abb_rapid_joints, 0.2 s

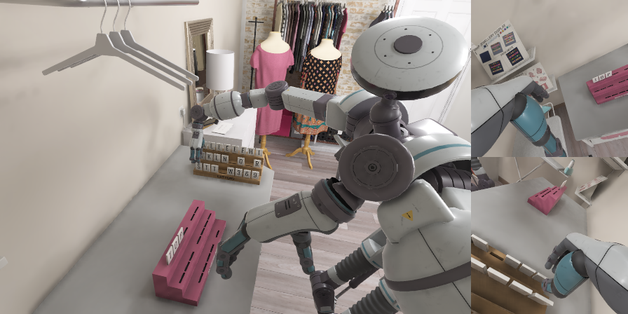R joints 107 61 -105 54 132 -70 -99, 725 -623 108, -1 -13 -99, 20 97 -13, 24, tips 22 36 153, 30 80 155, 6 80 154. L joints 33 79 30 140 84 -98 44, 458 380 495, -1 -1 -100, -100 1 1, 119, tips 21 14 152, 30 -130 154, 6 -130 154. Torso joints 460. Base. Camera 529 699 894, -1 -87 -50, -100 -2 5
T_ROB_R: MoveAbsJ [106.7,61.5,-105.5,54.4,132.3,-69.8,-98.6], vmax, fine, tool0;
T_ROB_R: g_MoveTo 24.3;
T_ROB_R: Set_thumb [21.6,35.5,153.4];
T_ROB_R: Set_index [30.1,80.2,154.6];
T_ROB_R: Set_middle [6.2,80.2,154.4];
T_ROB_L: MoveAbsJ [32.7,78.6,29.9,140.4,84.3,-97.6,44.3], vmax, fine, tool0;
T_ROB_L: g_MoveTo 119.0;
T_ROB_L: Set_thumb [21.4,13.5,151.9];
T_ROB_L: Set_index [29.9,-129.6,153.6];
T_ROB_L: Set_middle [5.8,-130.1,154.5];
Set_torso [459.9];
Set_base [0.0,0.0,0.0];

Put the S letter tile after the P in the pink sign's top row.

T_ROB_R: MoveAbsJ [105.5,61.1,-105.1,53.7,132.6,-69.4,-99.2], vmax, fine, tool0;
T_ROB_R: g_MoveTo 13.8;
T_ROB_R: Set_thumb [21.6,41.7,153.4];
T_ROB_R: Set_index [30.1,75.3,154.5];
T_ROB_R: Set_middle [6.2,75.3,154.4];
T_ROB_L: MoveAbsJ [32.7,78.7,29.9,140.4,84.3,-97.6,44.3], vmax, fine, tool0;
Set_base [0.1,-0.2,0.0];
